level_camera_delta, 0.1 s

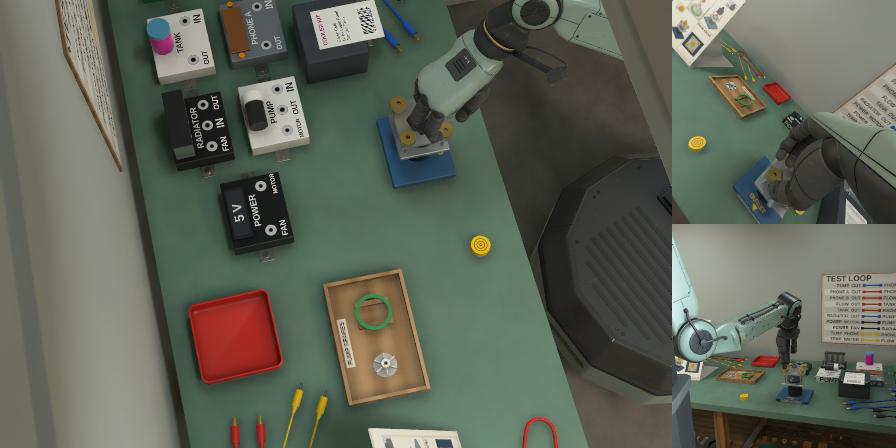R 188 1434 709, 0 100 0, -87 0 -49, 32, tips 19 30 148, 30 81 150, 8 81 150, -13 48 79. Base. Camera 1591, 1 94 35, 100 -1 0

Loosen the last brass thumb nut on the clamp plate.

R500518500t500500500i500500500m500500500r500500500
